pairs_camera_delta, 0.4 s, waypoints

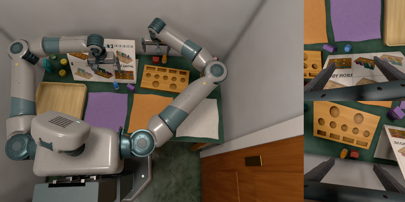R 27 -307 1142, 1 14 99, -100 -5 2, 128. L -260 -176 1112, 0 34 94, -100 3 -1, 128. Base. Camera 1161, 0 -34 -94

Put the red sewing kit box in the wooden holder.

R: position x=+0 y=+1 z=+10 rotation rx=-0.1 ry=-0.1 rz=+0.1 grip=-17 | L: position x=-47 y=-2 z=-6 rotation rx=-0.1 ry=-0.2 rz=-0.4 grip=-14
